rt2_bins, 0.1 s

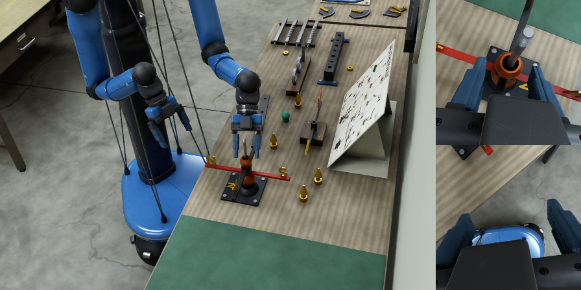R 405 -173 164, 42 6 -91, 3 -100 -5, 94. L 621 -65 146, 45 -52 -73, -76 -65 0, 55. Base. Camera 1495 -819 1214, -60 45 -66, 66 75 -9

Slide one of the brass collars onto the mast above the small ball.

0 128 128 128 128 128 128 0 121 142 137 130 130 133 107 128 128 128
